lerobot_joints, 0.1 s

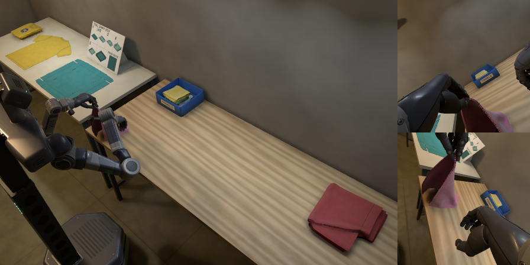R joints 36 62 -70 112 54 -86 22, 446 -56 978, -4 -4 -100, 77 64 -5, 31, tips 15 24 124, 21 70 125, 4 70 126, -13 70 121, -28 72 109. L joints 33 22 -51 139 -4 -87 24, 452 134 1064, 52 -9 -85, -85 1 -53, 0, tips 15 -42 125, 20 -54 127, 3 -54 127, -12 -47 122, -28 -49 109. Torso joints 575. Base. Camera -231 -1402 2305, 50 51 -69, 67 -74 -6
{"right_j1.pos": 36.2, "right_j2.pos": 61.7, "right_j3.pos": -69.6, "right_j4.pos": 111.8, "right_j5.pos": 54.3, "right_j6.pos": -86.2, "right_j7.pos": 22.5, "right_grip.pos": 32, "right_thumb_x.pos": 14.9, "right_thumb_y.pos": 23.8, "right_thumb_z.pos": 124.3, "right_index_x.pos": 20.9, "right_index_y.pos": 69.6, "right_index_z.pos": 125.4, "right_middle_x.pos": 3.9, "right_middle_y.pos": 69.9, "right_middle_z.pos": 125.6, "right_ring_x.pos": -12.8, "right_ring_y.pos": 70.3, "right_ring_z.pos": 121.3, "right_little_x.pos": -27.8, "right_little_y.pos": 71.9, "right_little_z.pos": 109.2, "left_j1.pos": 32.6, "left_j2.pos": 22.4, "left_j3.pos": -50.7, "left_j4.pos": 139.3, "left_j5.pos": -3.7, "left_j6.pos": -87.1, "left_j7.pos": 24.3, "left_grip.pos": 0, "left_thumb_x.pos": 14.7, "left_thumb_y.pos": -41.6, "left_thumb_z.pos": 125.0, "left_index_x.pos": 20.4, "left_index_y.pos": -53.9, "left_index_z.pos": 126.6, "left_middle_x.pos": 3.3, "left_middle_y.pos": -53.5, "left_middle_z.pos": 126.7, "left_ring_x.pos": -12.5, "left_ring_y.pos": -47.1, "left_ring_z.pos": 121.8, "left_little_x.pos": -27.9, "left_little_y.pos": -49.0, "left_little_z.pos": 109.4, "t1.pos": 574.8, "forward.pos": 0.0, "left.pos": 0.0, "turn_left.pos": 0.0}

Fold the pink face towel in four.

{"right_j1.pos": 36.2, "right_j2.pos": 61.7, "right_j3.pos": -69.6, "right_j4.pos": 111.8, "right_j5.pos": 54.3, "right_j6.pos": -86.2, "right_j7.pos": 22.5, "right_grip.pos": 32, "right_thumb_x.pos": 15.0, "right_thumb_y.pos": 23.6, "right_thumb_z.pos": 124.3, "right_index_x.pos": 20.8, "right_index_y.pos": 69.7, "right_index_z.pos": 125.3, "right_middle_x.pos": 4.0, "right_middle_y.pos": 70.0, "right_middle_z.pos": 125.5, "right_ring_x.pos": -12.7, "right_ring_y.pos": 70.3, "right_ring_z.pos": 121.3, "right_little_x.pos": -27.8, "right_little_y.pos": 72.1, "right_little_z.pos": 109.2, "left_j1.pos": 26.8, "left_j2.pos": 38.3, "left_j3.pos": -42.1, "left_j4.pos": 136.4, "left_j5.pos": 7.2, "left_j6.pos": -98.5, "left_j7.pos": 29.4, "left_grip.pos": 0, "left_thumb_x.pos": 18.7, "left_thumb_y.pos": -75.1, "left_thumb_z.pos": 108.5, "left_index_x.pos": 19.4, "left_index_y.pos": -32.9, "left_index_z.pos": 117.2, "left_middle_x.pos": 4.7, "left_middle_y.pos": -41.5, "left_middle_z.pos": 120.6, "left_ring_x.pos": -12.4, "left_ring_y.pos": -47.3, "left_ring_z.pos": 121.6, "left_little_x.pos": -27.9, "left_little_y.pos": -49.0, "left_little_z.pos": 109.4, "t1.pos": 574.9, "forward.pos": 0.0, "left.pos": 0.0, "turn_left.pos": 0.0}
